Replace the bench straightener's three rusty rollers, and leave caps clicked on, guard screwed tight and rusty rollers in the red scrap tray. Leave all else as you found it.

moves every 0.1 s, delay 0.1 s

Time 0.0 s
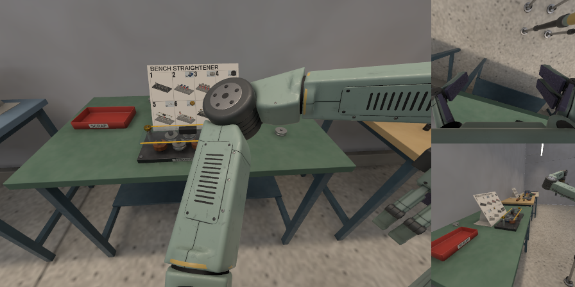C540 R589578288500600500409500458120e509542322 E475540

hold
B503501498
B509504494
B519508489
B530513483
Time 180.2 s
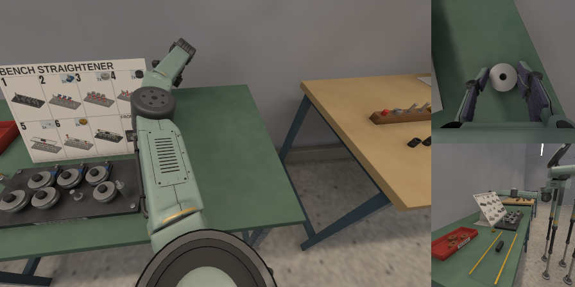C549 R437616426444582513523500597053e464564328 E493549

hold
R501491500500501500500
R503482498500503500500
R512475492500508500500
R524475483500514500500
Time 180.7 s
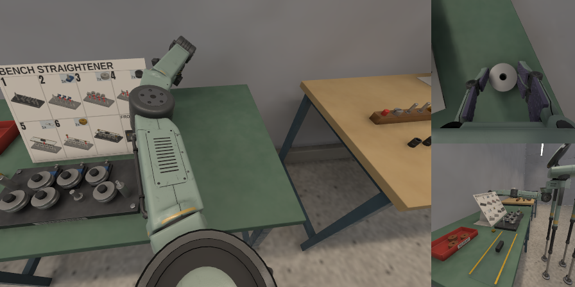C549 R438613426444582514525500597053e463562327 E493549

R534482474500518499500
R540488467500520499500
R541495462499521499500
R539498459499521500500
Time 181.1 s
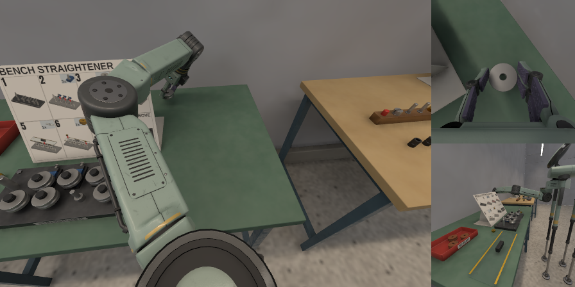C549 R452605415450581530550499587053e444550313 E493549

R536499457499521499500e470489468
R534499455499520499500e469503470
R530499453499521499500e470507469
R528500451499521500500
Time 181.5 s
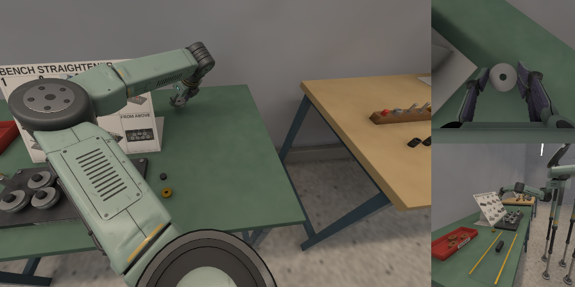C549 R467605397461582543573499568053e431548300 E493549

R524501450500521500500
R522504449500521500500
R516511454499519499500
R512516461499518499500
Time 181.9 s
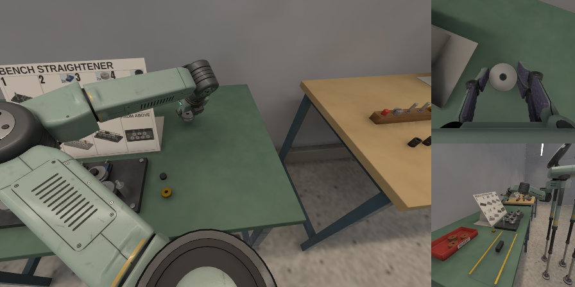C549 R475606379473581552588500547053e423547288 E493549

R507519475499513500500
R504518488500507500500
R502514497499503500500
R500510500500501499512
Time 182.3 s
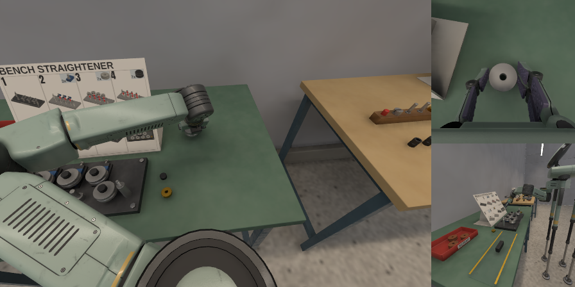C549 R478613367483581555595500530053e418552279 E493549

hold
R500502500500500500500
R500501500
hold
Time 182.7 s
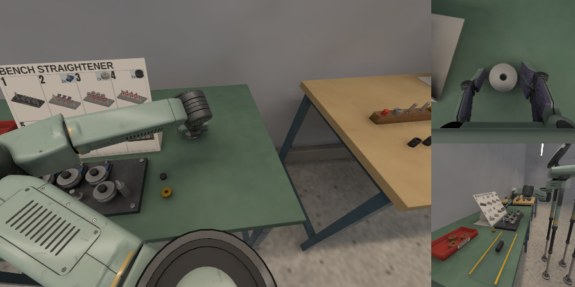C549 R478615368484582556596499529065e417553279 E493549

hold
hold
R500490500
R500481500499500500503
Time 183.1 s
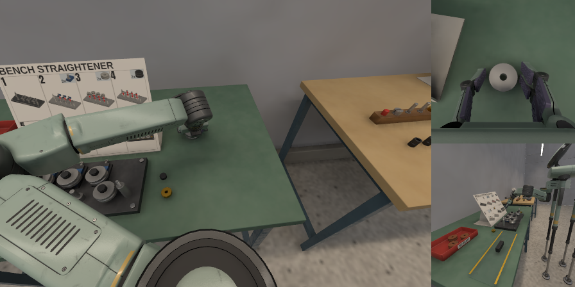C549 R478614367484582555596500529065e417553279 E493549

R500479500498500499500
R500485500495500499500
R499492501490500497500
R500498502484500495500
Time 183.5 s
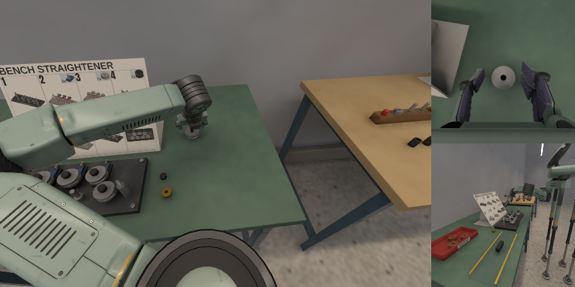C549 R478608367485585551596500529068e418550278 E493549

R500501502481500494500
R500503501480500494500
R500505500481500494500
R500506500481500494500
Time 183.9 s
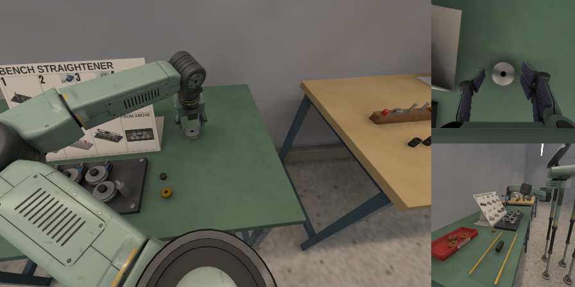C549 R478608368492596528596500529068e421549284 E493549

R501506499480500494500
R501505499481500495500
R500503499488500497500
hold
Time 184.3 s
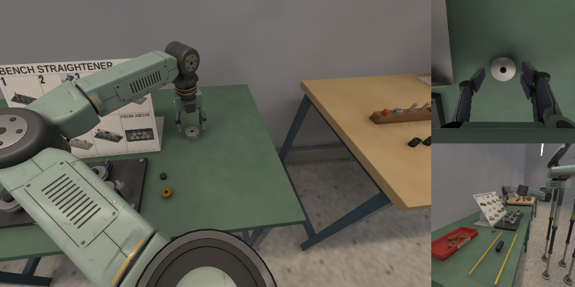C549 R478611368500600500596500529068e425553294 E493549

hold
hold
R501505500
R501511500
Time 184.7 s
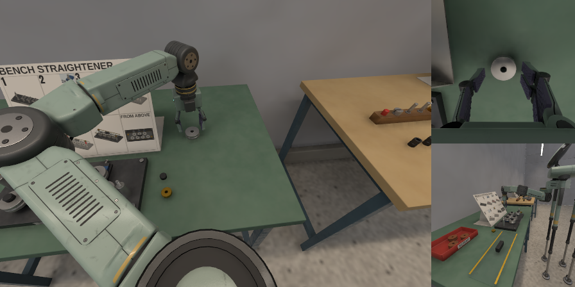C549 R478611368500600500596500529068e425553294 E493549

R500516500
R500516501
R500512500
R500507500
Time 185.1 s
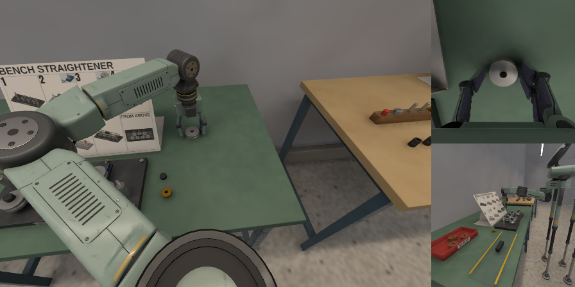C549 R478617368500600500596500529068e425555294 E493549

hold
hold
R500500500
R500500500500500500474
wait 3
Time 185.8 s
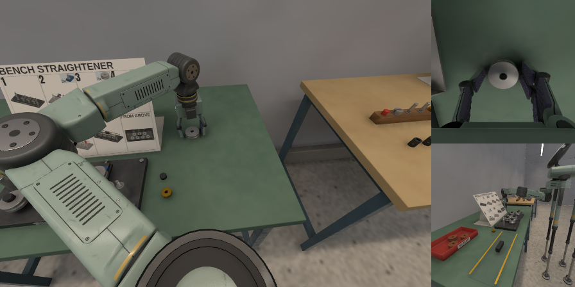C549 R478618368500600500596500529068e425556294 E493549

hold
hold
hold
hold
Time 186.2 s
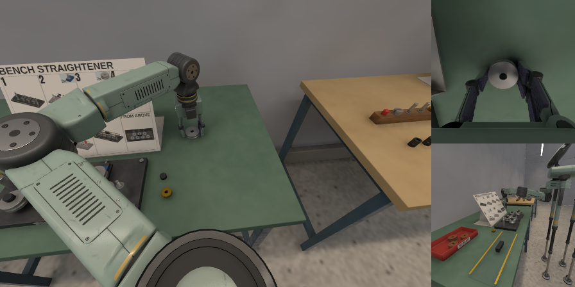C549 R478618368500600500596500529053e425556294 E493549

hold
hold
hold
hold
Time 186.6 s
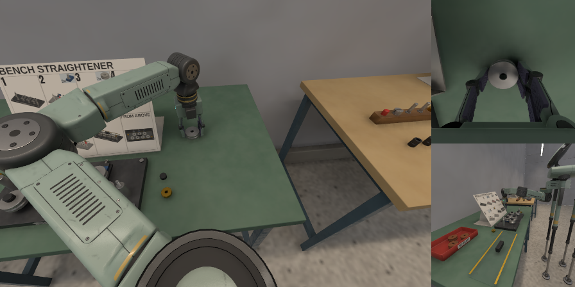C549 R478618368500600500596500529053e425556294 E493549

R500491500
R500480498
R498466491500501500500
R495459481
R489461468500502500500
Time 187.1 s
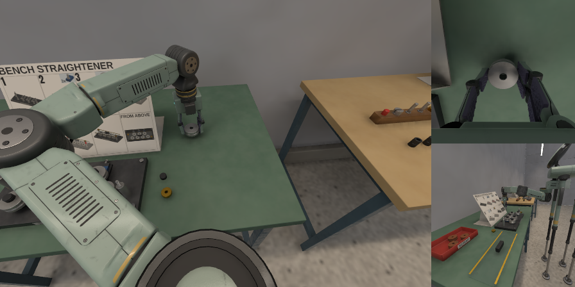C549 R478611366500600500596500528053e425552293 E493549

R485469459500502500500
R481479453500502500500
R479485452499503500500e481500453
R475489451
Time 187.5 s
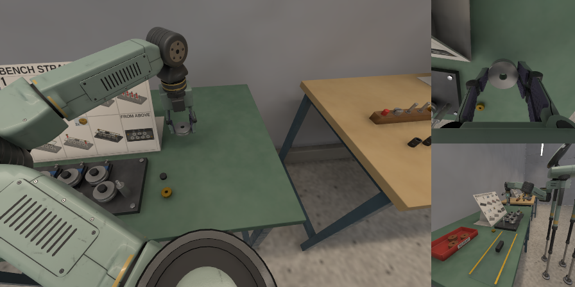C549 R472598351500600501597500526053e419546278 E493549

R471491453499502499500
R467491454499502499500
R465491457499503500500
R462492460
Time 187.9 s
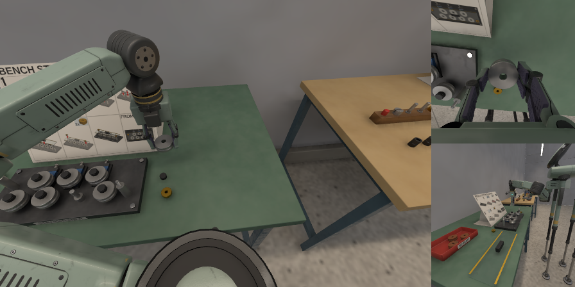C549 R461594332501600501597499522053e412548256 E493549

R459492462499502500500e502497444
R455491465499502500500e505496446
R454491469499503500500e506500453
R453492473e510495458
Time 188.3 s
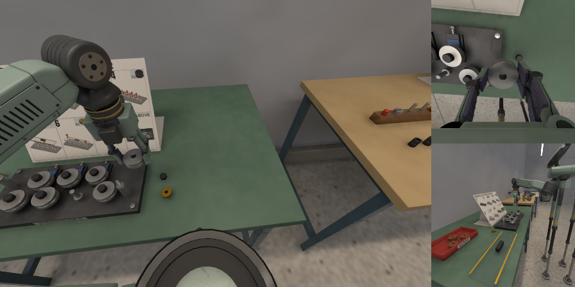C549 R444591316500600501598500519053e412549234 E493549

R449494475500502500500e511495462
R449497479500502501500e508500471
R450504482500503501500e509497477
R455516486e507499482
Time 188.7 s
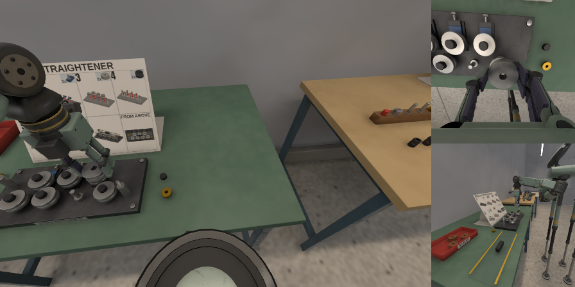C549 R424589306501600501599499516053e415549219 E493549

R464524490500502500500
R478525495
R489521499500501501500
R498512500
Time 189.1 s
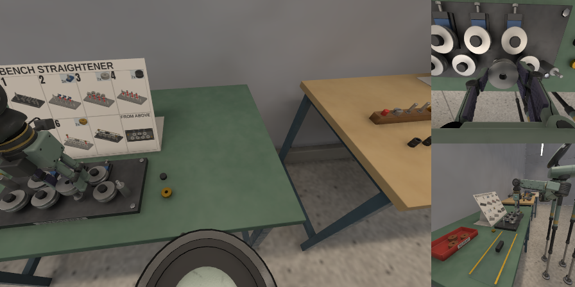C549 R409598302501600500599499513053e417553213 E493549

hold
hold
hold
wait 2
R498499500
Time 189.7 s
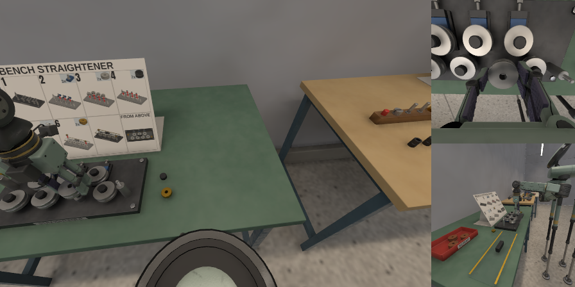C549 R409600302500600500599500512053e416553212 E493549

R495500499
R494500498
R494500498
R497501499
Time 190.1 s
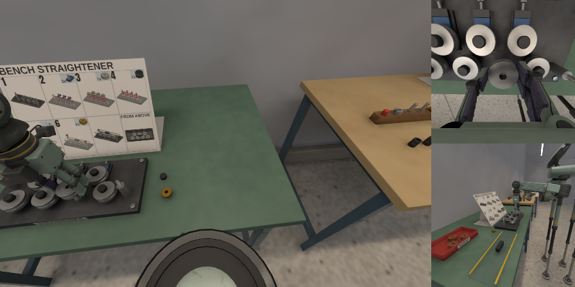C549 R407601301500600500599500512053e416554212 E493549

R499503499
R500505500
R500505500
R500505500
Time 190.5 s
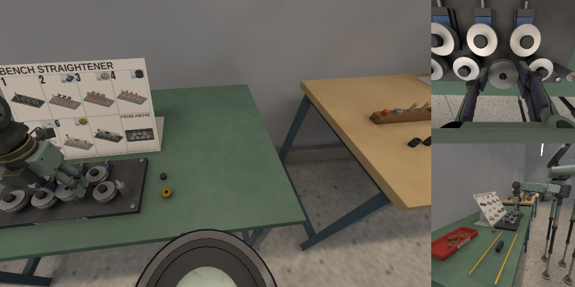C549 R406603301500600500599500512053e416555212 E493549

R500506500
R500505500
R500505500
R500505500
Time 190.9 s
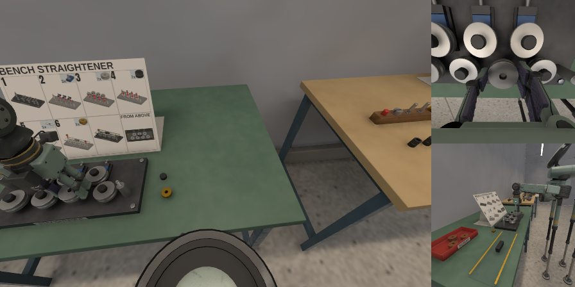C549 R406605301500600500599500512053e416556212 E493549

R500505500
R500505500
R500505500
R500505500
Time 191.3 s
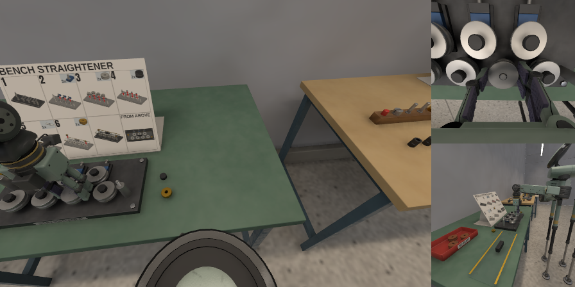C549 R406607301500600500599500512053e416557212 E493549

R500505500500500500510
R500503500500500500509
hold
hold
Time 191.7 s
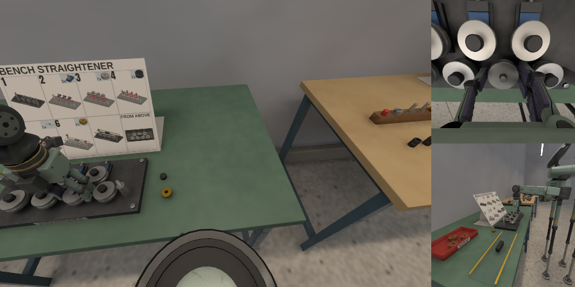C549 R406609301500600501599500512061e416558211 E493549

hold
hold
R500490500
R501480501500500500474
R503470504
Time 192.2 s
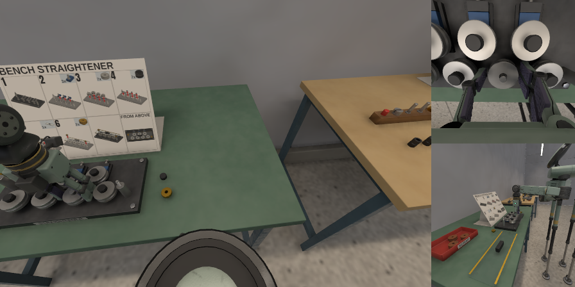C549 R406608301500600500599500512062e416557211 E493549

R508469509
R520476519
R532487528
R541499532
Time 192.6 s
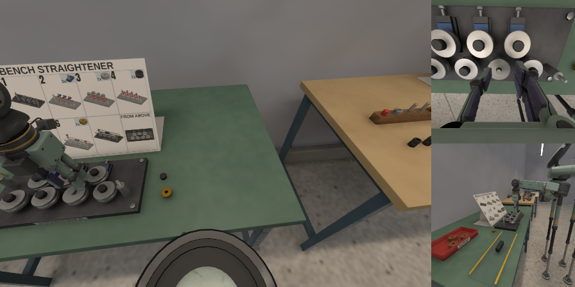C549 R410596305500600501599500512039e416551216 E493549

R546506531
R549512525
R551514520
R553515514
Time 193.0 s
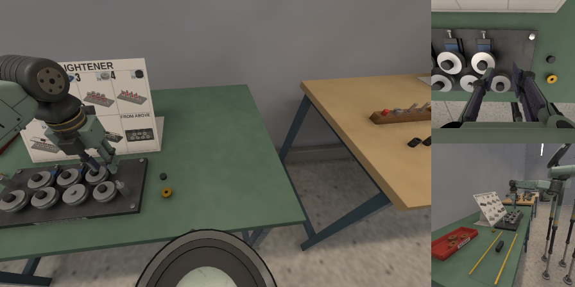C549 R428598317500600500599500512036e414547228 E493549

R552515509
R551518505
R547521501500501499500
R532521498
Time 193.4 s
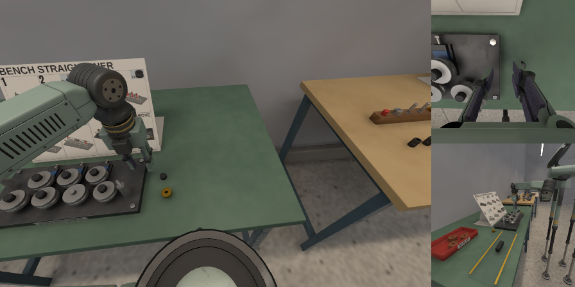C549 R449605321499600500599501512036e413545238 E493549

R518518498
R507511499
hold
hold
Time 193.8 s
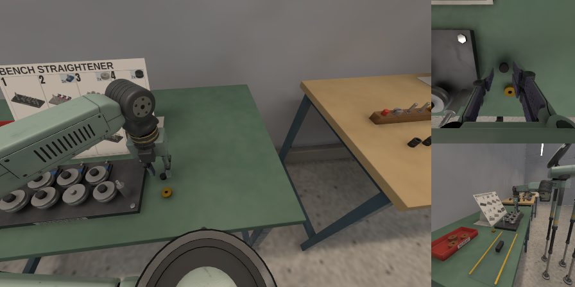C549 R459612320500600500599500511036e412546243 E493549

hold
hold
R500504501
R500509501
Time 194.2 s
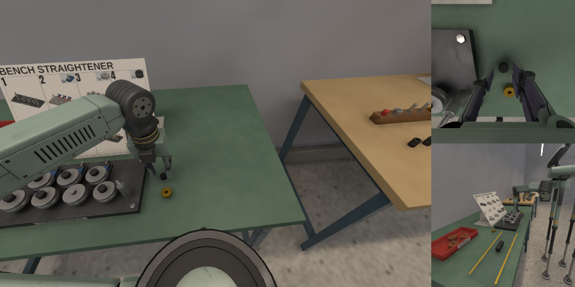C549 R459612320500600500599500511036e412546243 E493549

R501512501
R500513500
R500510500
R500507500
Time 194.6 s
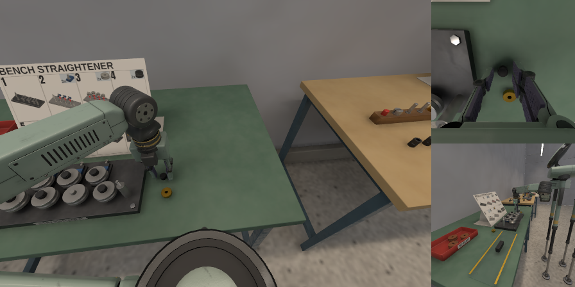C549 R459616321500600500599500511036e412548244 E493549

hold
hold
R500500499500500500476
hold
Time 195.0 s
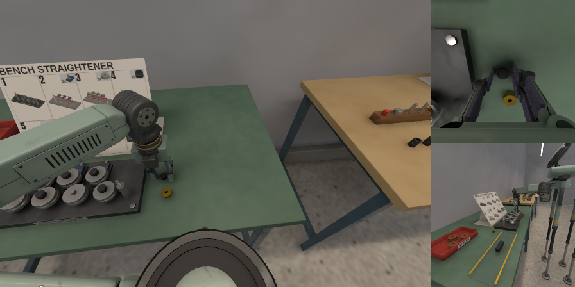C549 R459618321500600500599500511036e411549244 E493549

hold
hold
hold
hold
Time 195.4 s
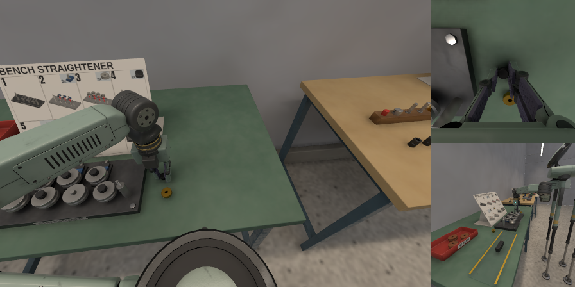C549 R459618321500600500599500512020e411549244 E493549

hold
hold
R500500500500500500490
hold
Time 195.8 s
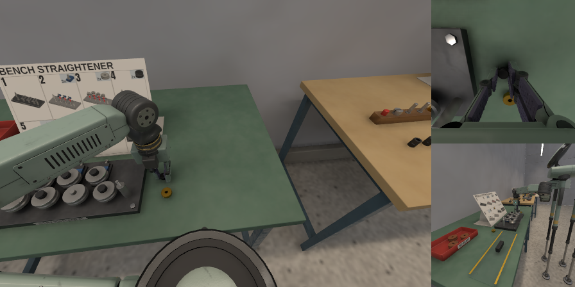C549 R459618321500600500599500512019e411549244 E493549

hold
hold
hold
R499491500
R496481501
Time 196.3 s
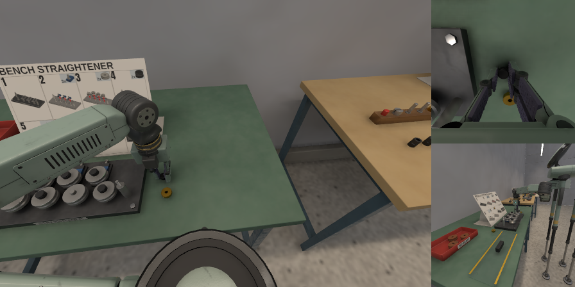C549 R459618321500600500599500512019e411549244 E493549

R485473502
R472472502
R459474500
R452478497
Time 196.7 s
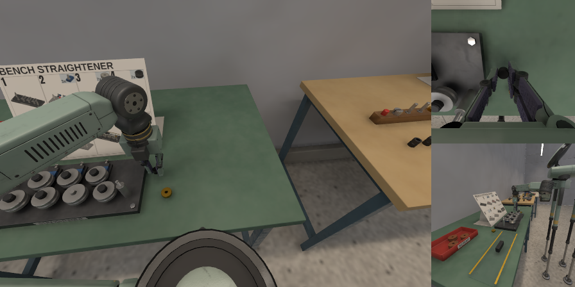C549 R453609321500600500599500511019e412546240 E493549

R449482493
R450485489
R451486484
R453486479
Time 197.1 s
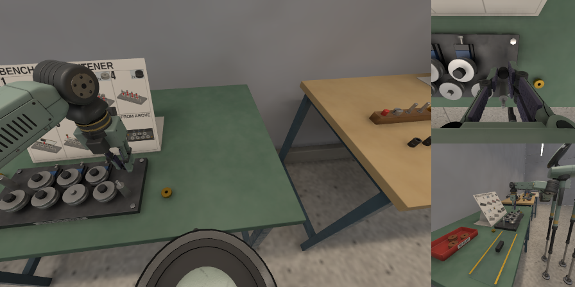C549 R431600318501600500599499511019e414547228 E493549

R455487474
R457491470
R463498470
R470506473
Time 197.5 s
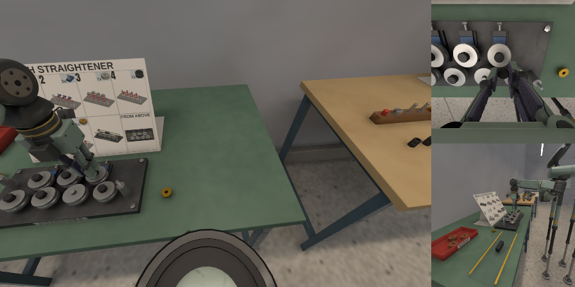C549 R412595307501600500599499511019e416550216 E493549

R483512483
R493515492
R499511498
R500504500
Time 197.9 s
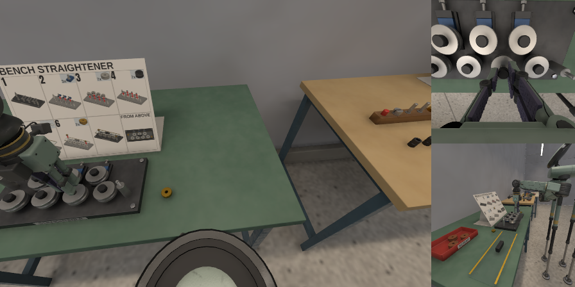C549 R406600301500600500599500511019e417553212 E493549

hold
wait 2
R500501500
R500502500
R500504500
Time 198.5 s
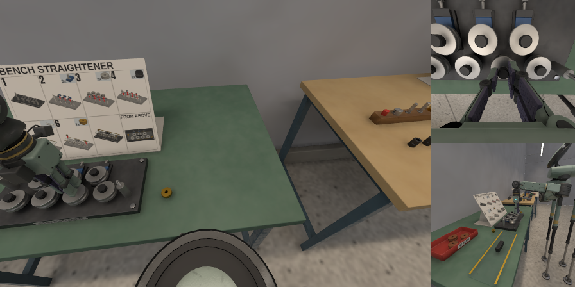C549 R406600301500600500599500511019e417553212 E493549

R500506500
R500507500
R500506500
R500506500
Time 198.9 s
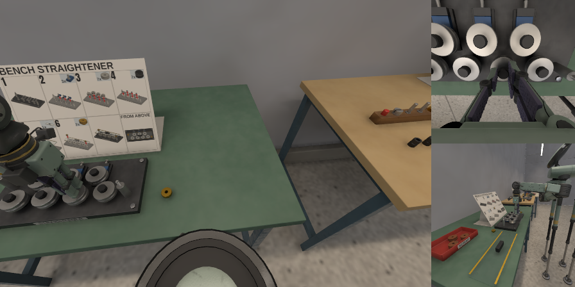C549 R406602301500600500599500511019e416554212 E493549

R500506500
R500507500
hold
hold
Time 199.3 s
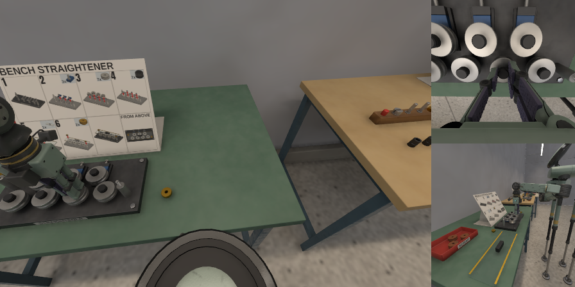C549 R406604301500600500599500511019e416555212 E493549

R500502500
R500499500
R500498500
hold
hold
R500500500
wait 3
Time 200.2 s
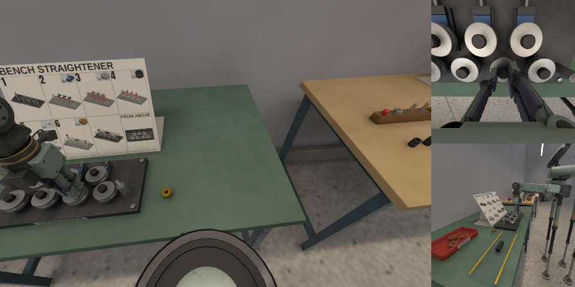C549 R406604301500600500599500511019e416554212 E493549

R500500500500500500515
hold
hold
hold
hold
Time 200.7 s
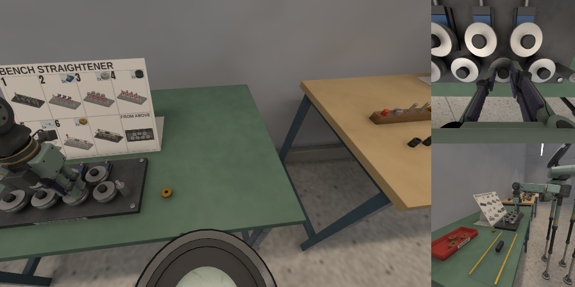C549 R406604301500600500599500512032e416554212 E493549

hold
R500496500
R500487500
R500480500500505500506
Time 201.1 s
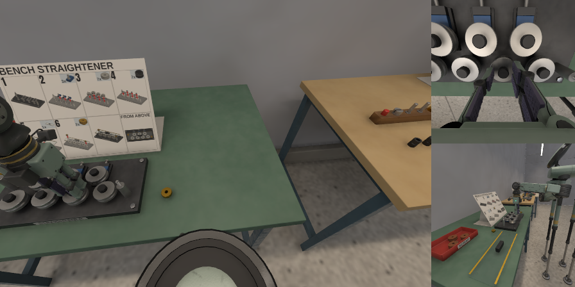C549 R406603301500600500599500512034e416554212 E493549

R500477500500518500500
R500478500500531500500
R500480499500538500500e503488502
R501482498500539500500e504488500
